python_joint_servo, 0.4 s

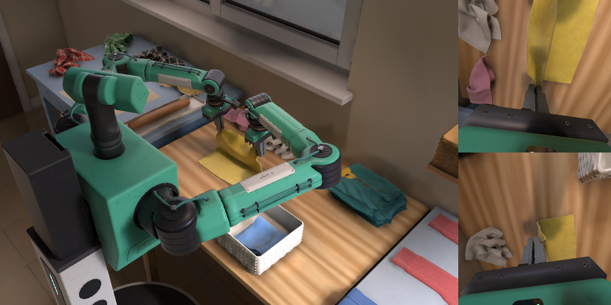R joints 98 21 -97 95 -90 83 -16, 606 -29 123, 13 0 -99, -99 0 -13, 3. L joints 94 42 -92 105 86 -86 -28, 600 185 124, 13 0 -99, -99 1 -13, 4. Torso joints 512. Base. Camera -336 -861 1114, 54 57 -62, 73 -69 0
right.servo_j([1.709, 0.371, -1.699, 1.657, -1.577, 1.441, -0.288])
right.gripper.move(0.003)
left.servo_j([1.643, 0.736, -1.609, 1.827, 1.505, -1.503, -0.483])
left.gripper.move(0.004)
torso.move(0.512)
base.move(0.000, 0.000, 0.000)

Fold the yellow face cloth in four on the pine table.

right.servo_j([1.708, 0.383, -1.708, 1.702, -1.614, 1.422, -0.248])
right.gripper.move(0.004)
left.servo_j([1.637, 0.752, -1.614, 1.868, 1.464, -1.481, -0.455])
left.gripper.move(0.000)
